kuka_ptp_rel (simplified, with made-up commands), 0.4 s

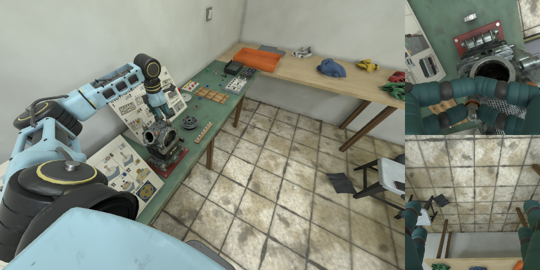R joints -13 91 31 128 90 -87 -51, 419 -340 1137, 34 0 -94, 0 100 0, 112, tips 19 -66 131, 19 66 131, -19 66 131, -19 -66 131. L joints 42 74 -35 94 78 -98 82, 448 458 1021, -1 0 -100, -35 -94 0, 0, tips 19 6 104, 19 -4 102, -19 -12 109, -19 12 108. Torso joints 768. Base. Head 31 49. Camera 119 41 1465, 56 34 -75, 52 -85 0

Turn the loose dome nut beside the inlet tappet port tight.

L: PTP_REL {A1 -0.42, A2 0.49, A3 0.14, A4 0.53, A5 0.67, A6 0.50, A7 -4.39}
L: GRIP(8.9)
L: SET_thumb({thumb_x 0.0, thumb_y 10.1, thumb_z 6.9})
L: SET_index({index_x 0.0, index_y -13.5, index_z 8.7})
L: SET_middle({middle_x 0.0, middle_y -14.1, middle_z 12.1})
L: SET_ring({ring_x 0.0, ring_y 14.0, ring_z 11.1})
